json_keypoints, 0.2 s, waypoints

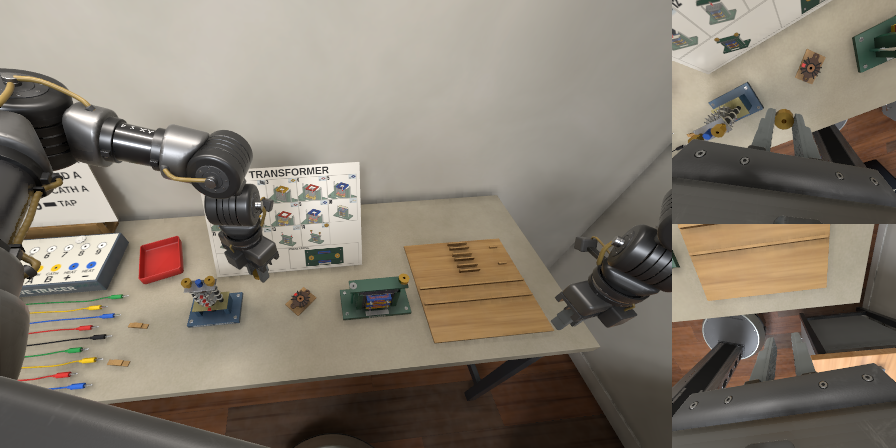R 451 -369 192, 0 0 -100, 41 -91 0, 22. L 439 255 182, 0 0 -100, -37 -93 0, 25. Base. Camera 127 16 736, 65 13 -74, 20 -98 0
{"right": {"points": [450.8, -368.8, 311.5, 441.9, -349.9, 191.5, 459.3, -388.1, 191.5]}, "left": {"points": [439.4, 255.3, 301.9, 431.1, 234.7, 181.9, 447.5, 276.1, 182.0]}, "base": [0.0, 0.0, 0.000]}

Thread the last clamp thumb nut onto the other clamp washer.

{"right": {"points": [450.9, -368.5, 310.8, 442.5, -349.7, 190.8, 459.8, -387.9, 190.9]}, "left": {"points": [458.7, 192.8, 289.8, 454.3, 178.6, 169.8, 462.6, 207.3, 169.8]}}
